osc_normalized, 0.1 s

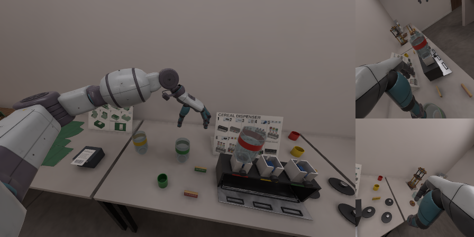R 523 -546 484, 21 -14 -97, 79 -56 25, 30, tips 22 23 153, 22 93 155, 9 54 93. L 667 154 326, 1 0 -100, -36 93 -1, 109, tips 21 7 153, 30 -123 155, 5 -123 155. Base. Camera 196 35 685, 76 33 -56, 39 -92 0

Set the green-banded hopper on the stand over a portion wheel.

[0.000, 0.000, 0.000, 0.000, 0.000, 0.000, 0.49, 0.000, 0.000, 0.000, 0.000, 0.000, 0.000, 0.000, 0.000, 0.000, 0.010, 0.071, -0.118, -0.001, 0.000, 0.019, -0.83, 0.000, 0.000, 0.000, 0.000, 0.000, 0.000, 0.000, 0.000, 0.000, 0.000, 0.000, 0.000]
